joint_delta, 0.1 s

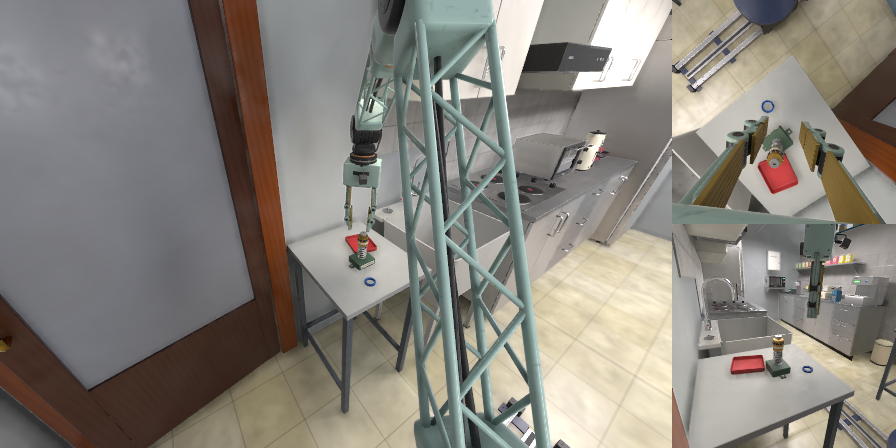R joints 28 31 97 0 52 16, 712 -363 291, 0 1 -100, 70 71 0, 56. Torso joints 146. Camera 56 161 780, 73 -47 -51, -54 -84 0

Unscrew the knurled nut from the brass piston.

R503513480494502591500
